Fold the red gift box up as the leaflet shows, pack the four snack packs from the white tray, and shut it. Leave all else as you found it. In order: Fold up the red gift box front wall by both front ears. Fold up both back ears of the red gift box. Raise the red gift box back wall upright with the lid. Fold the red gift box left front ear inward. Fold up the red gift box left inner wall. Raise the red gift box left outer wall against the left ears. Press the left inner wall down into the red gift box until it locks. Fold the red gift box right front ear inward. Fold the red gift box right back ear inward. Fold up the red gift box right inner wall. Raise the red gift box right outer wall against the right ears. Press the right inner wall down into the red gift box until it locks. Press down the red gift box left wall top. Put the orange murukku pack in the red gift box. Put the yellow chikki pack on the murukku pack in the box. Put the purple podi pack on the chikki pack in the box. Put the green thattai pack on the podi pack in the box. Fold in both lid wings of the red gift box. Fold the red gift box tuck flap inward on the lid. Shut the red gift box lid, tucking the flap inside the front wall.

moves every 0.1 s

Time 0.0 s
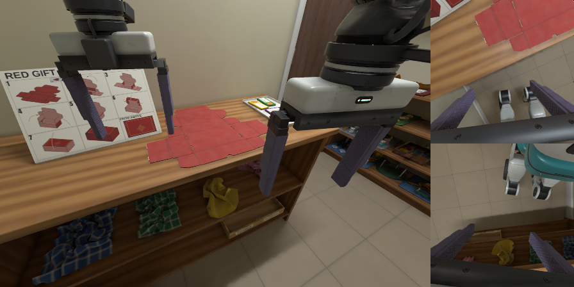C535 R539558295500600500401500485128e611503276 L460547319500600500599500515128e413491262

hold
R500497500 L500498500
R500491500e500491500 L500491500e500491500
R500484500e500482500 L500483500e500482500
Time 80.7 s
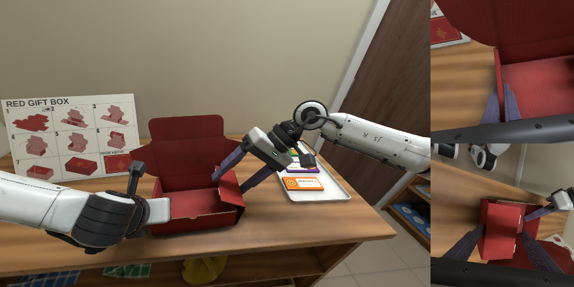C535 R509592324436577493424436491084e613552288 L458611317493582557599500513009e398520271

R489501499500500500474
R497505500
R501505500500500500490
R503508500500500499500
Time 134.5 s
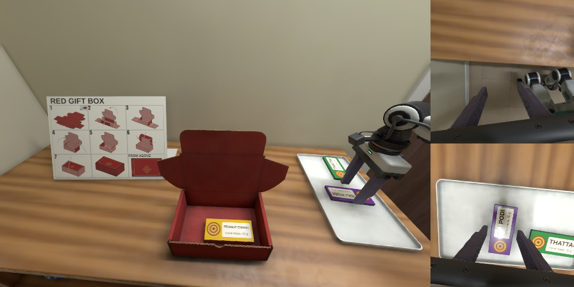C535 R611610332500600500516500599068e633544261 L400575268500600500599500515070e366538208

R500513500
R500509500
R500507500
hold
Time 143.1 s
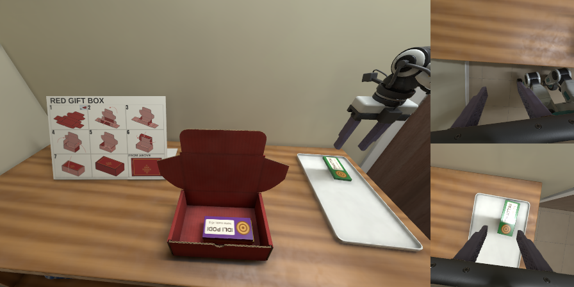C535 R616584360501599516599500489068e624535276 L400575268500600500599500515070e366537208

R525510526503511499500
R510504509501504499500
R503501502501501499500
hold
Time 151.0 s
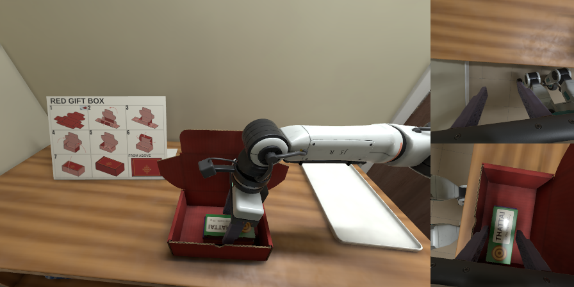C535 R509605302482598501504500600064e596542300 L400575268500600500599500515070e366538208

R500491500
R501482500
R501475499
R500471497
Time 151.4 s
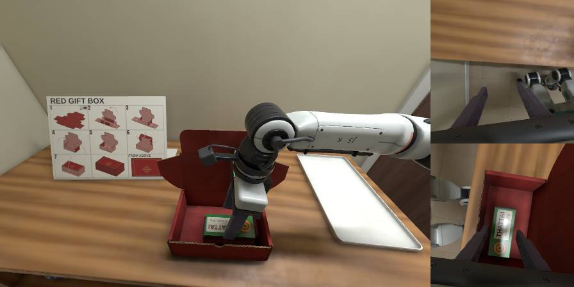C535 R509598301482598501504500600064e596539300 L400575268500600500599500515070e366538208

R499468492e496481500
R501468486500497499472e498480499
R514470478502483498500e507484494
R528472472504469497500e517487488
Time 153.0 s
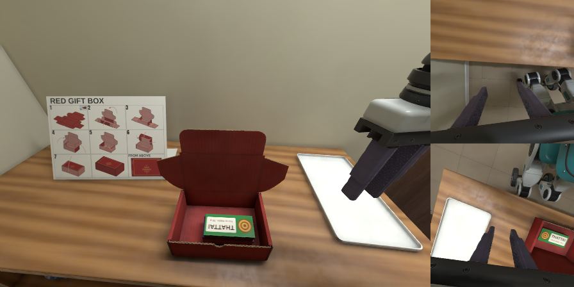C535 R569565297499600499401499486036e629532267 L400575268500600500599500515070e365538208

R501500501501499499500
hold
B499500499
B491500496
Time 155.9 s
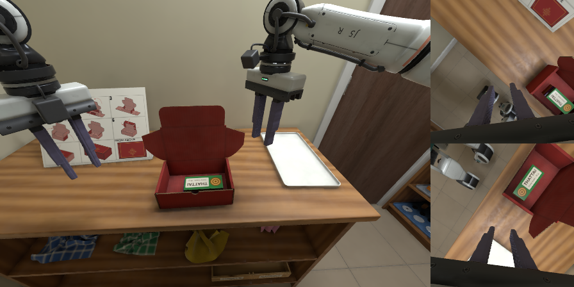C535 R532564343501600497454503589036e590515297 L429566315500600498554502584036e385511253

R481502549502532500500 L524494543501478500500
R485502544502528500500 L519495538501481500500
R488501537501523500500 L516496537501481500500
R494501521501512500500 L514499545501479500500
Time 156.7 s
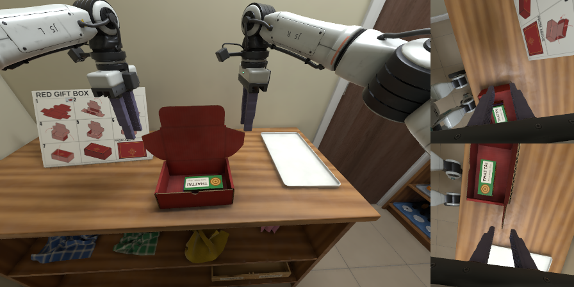C535 R525565361500600498492502600036e567516302 L441564350501600497499503600036e420512279

L503501524501490500500
L502500512501495501500
hold
hold
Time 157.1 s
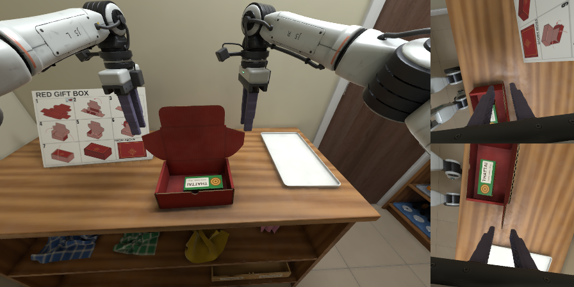C535 R525565361500600498492502600036e567516302 L442564354500600498492502600036e431515283

L499500501
hold
hold
R486509499500501500490 L514509501500501500490
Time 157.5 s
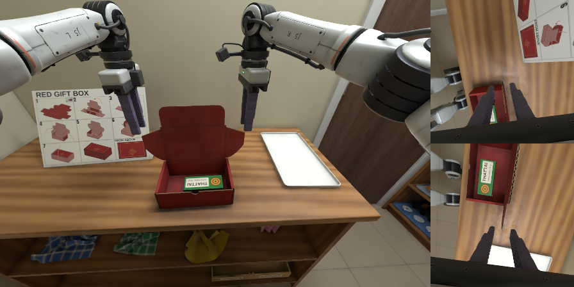C535 R525565361500600498492502600036e567516302 L442565354500600499492501600036e430515283

R473516497 L528517502500502500500
R474516498 L526517502
R484511499 L517510501
R492505499 L509505500
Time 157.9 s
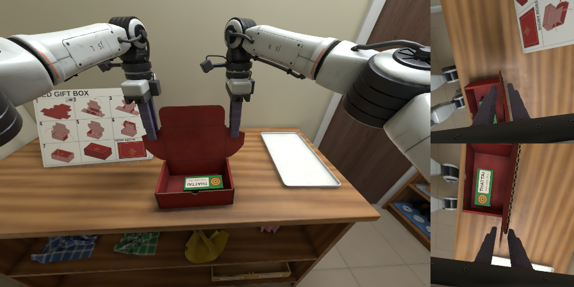C535 R515571360500600498493502600026e561518303 L452571355500600498494502600026e434517285

hold
hold
R500500500500500500474 L500500500500500500474
hold
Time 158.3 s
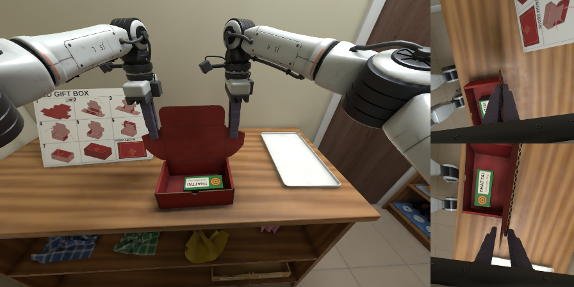C535 R515571360500600498493502600026e561519303 L453571355500600498494502600002e434518285

hold
hold
hold
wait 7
L499500501
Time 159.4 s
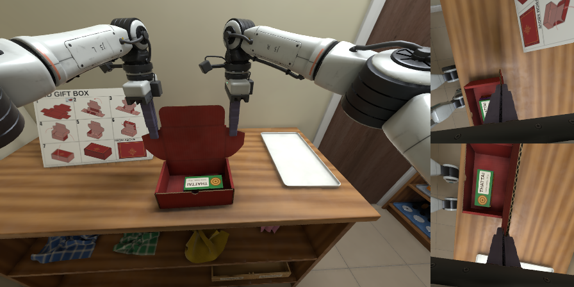C535 R515571360500600498493502600002e561519303 L453571355500600498494502600002e434518285

hold
hold
hold
R500500498500512500506 L499500498500487500506
R499499496500524500500 L500499495500474500500
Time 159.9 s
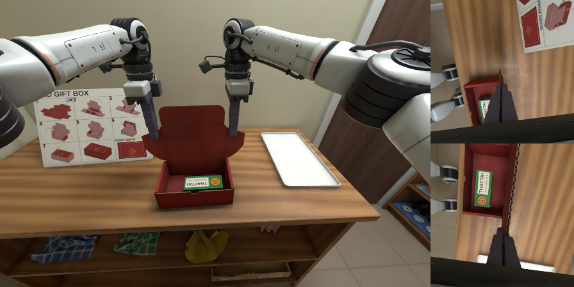C535 R515571359500600498500502600002e561518303 L453571355500600498486502599002e433518285

R499499495500529500500 L501499494501469500500e487490495
R499499494500530500500 L502499494501468500500e489490495
R498499494500531500500 L503499494500468500500e493493496
R497500494500532500500 L503500495500469500500
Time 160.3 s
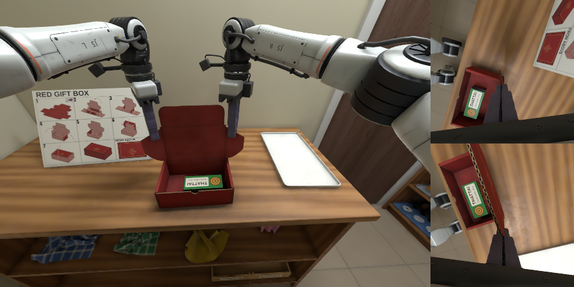C535 R514571357500600499543501590002e563517303 L453571352500600499442501582002e429514283

R497500495500532500500 L504500495500469500500
R496500495500531500500 L505500495500468500500
R496500495501531500500 L505500496501468500500
R495500495502532500500 L506500496502469499500
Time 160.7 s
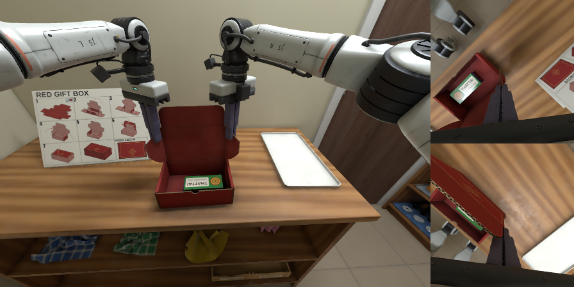C535 R513571355500600499576501565002e565516302 L455571350500600499414500551002e427512281

R495500494503532501500e507491496 L506500495503469499500
R495501493505531501500 L506501494505469499500
R495502490508529502500 L506502491509471498500
R496503488512526504500 L506503489513474498500e475477478
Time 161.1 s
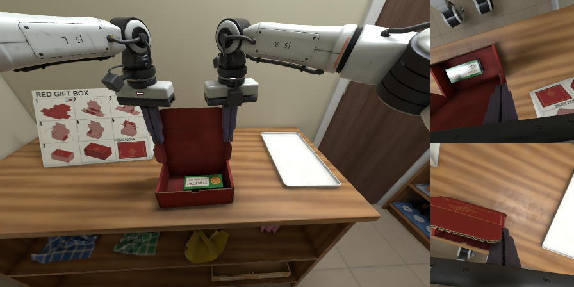C535 R510572351500600509598499518002e570512300 L458572347500600509400499502002e421506277

R498505486516518504500 L504505487517482498500
R500507484519510503500 L502507484519490499500
R501510483521505502500 L501510483521495500500
R502514482524501501500 L500514482524499502500
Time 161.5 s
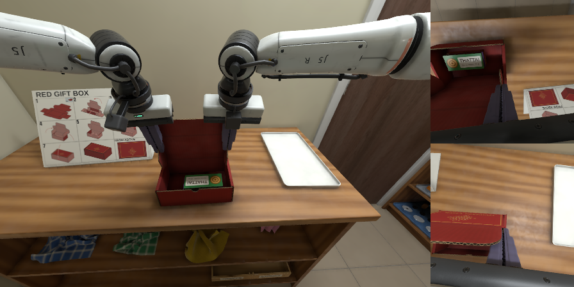C535 R510575345497592538600503500002e582506295 L460575341497592538401503484002e409496264

R503517481525498500500 L499517481525501503500
R503518482524497499500 L499519482523502504500
R503519486523498499500 L498520485522502505500
R503522489523499499500 L498523487522502505500e503517520
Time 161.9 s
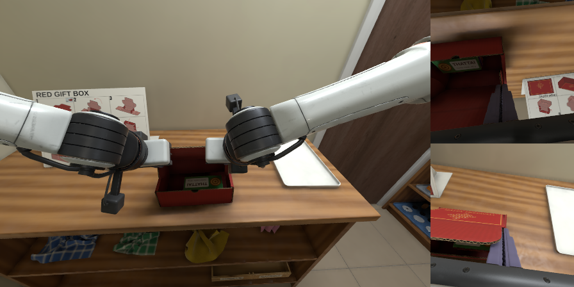C535 R510581338495575566600502505002e583504294 L460581335495574567401503489002e409490258

R503527489522500500500 L499529489522501503500e495544538
R502526490518500501500 L500527491518500501500e495553539
R501516494509500501500 L500517495508500500500e497533521
R501504498501500500513 L500505499500500500513
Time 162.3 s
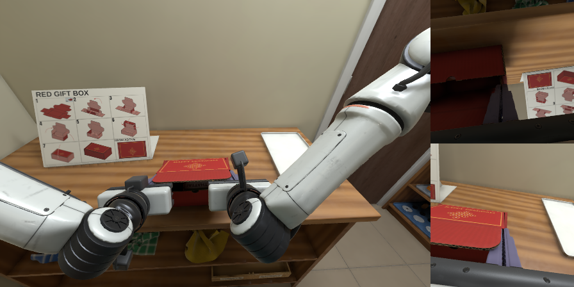C535 R511591334492550586600502508002e570511300 L460591330494550587400502492003e408507271

R500493502497500498500 L500494502497500501500
R500487505494500497500 L498488505494500502500e488493488
R500484507489500498500 L498485507489500501500e482490482
R500486505487500499500 L499486506487500499500
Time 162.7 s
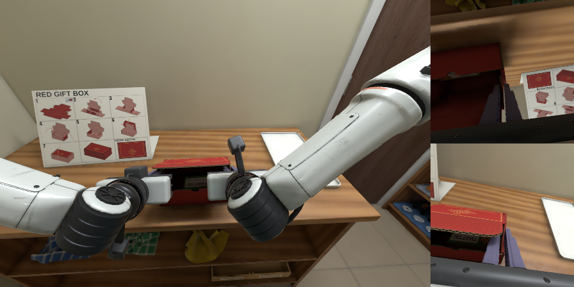C535 R511586336494558581600499508016e576506297 L460587331493558581400500491016e404504267

R499492502492500500500 L501492503492501499500
R500498496496500500500 L501499497496500499500
R501502485496500500500e501495497 L501503485496500499500
R502503477494500500500e501494496 L501502476494500500500
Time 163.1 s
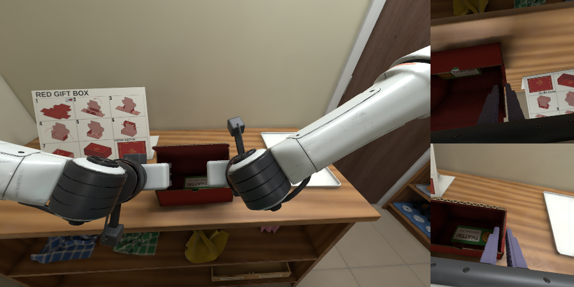C535 R511585333494566575600500508016e580503294 L460585329494566575400501492016e402501263

R501502476492500500500e503495496 L501501476492500500500
R501502482492500499500 L501502482492500499500
R501501491 L501501492
L500501498
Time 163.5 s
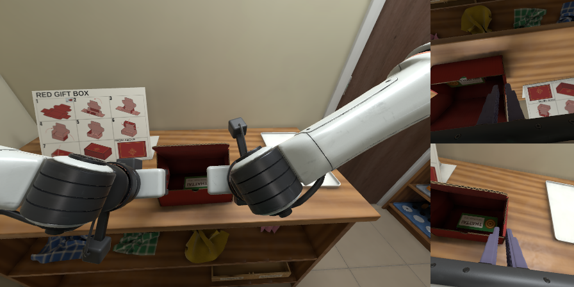C535 R512586326495573568600500508016e581502293 L461586321495573568400501492016e401499260

R500500500
hold
L500500500
R501500500 L499500500
R516501501 L484500499
R534500504499500501520e541503486 L467500498e464516477
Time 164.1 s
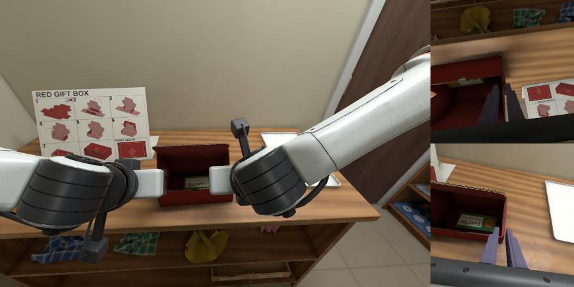C535 R515586326495573568600500508016e584502292 L458586321495573568400501492016e398500258

R534491509489499506500e564503470 L470501503497501498500e463520477
R522479516476497514500e571513462 L482504510492501496500e475518485
R512473518471494521500 L490504515490501495500e484517493
R506472517473492526500 L492504515490501494500e489515496
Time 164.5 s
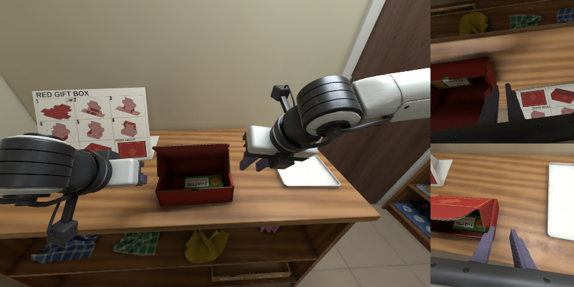C535 R525578331477587544597521509036e611508279 L448587325500579561400505493016e385508251

R501473513476491528500 L491504514490501494500
R499475509478491531500 L491504515490502494500
R497479507478493532500 L491504516490502494500
R495483504477495530500 L491504515490502494500
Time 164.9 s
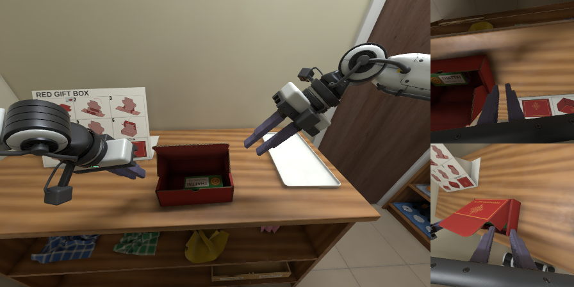C535 R526568336440579513580560506036e621523277 L445588330508586550401513494016e383512251

R492487501474498528500 L491503514490502494500
R490490498471501526500 L491503514490501494500
R490492497469503524500 L492504514490501494500
R490493497467504522500 L493504514491502494540
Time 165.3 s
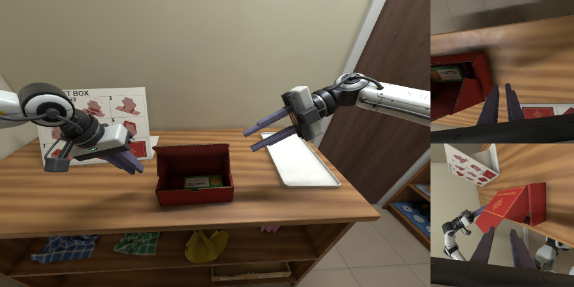C535 R522562336411542483546584470036e619534282 L441590337519592533403523493016e384517255

R490494498466504522500 L496506512492502495540
R491493500466504522500 L500507510493501496540
R492493501467504522500e497522503 L501506506496500498540
R493493501467504521500 L501502502499500499540
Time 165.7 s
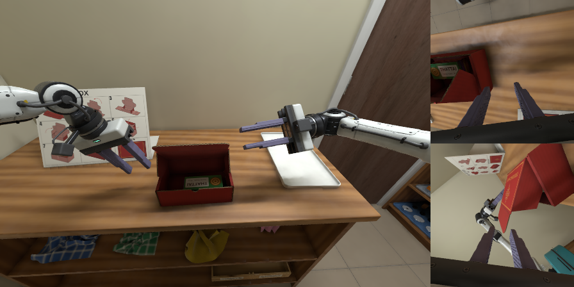C535 R518559336403500478517567428036e617544285 L440593341526594523404528492056e387520260

R496496501477503515500 L500500500500500500500
R499498501491502507500
hold
hold
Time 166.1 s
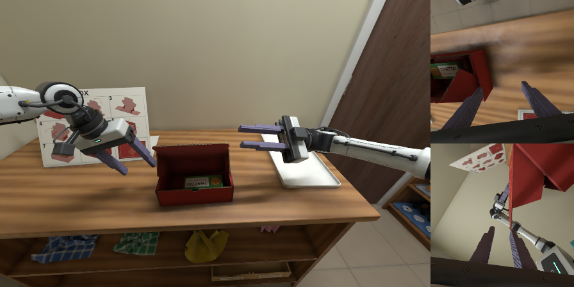C535 R517558337403483482506552415036e617549285 L440593342526594523404528492090e387520261

hold
hold
R495507491508499500500 L508507504
R489513484515499501490 L515513507
R483509487511500501500 L513514505
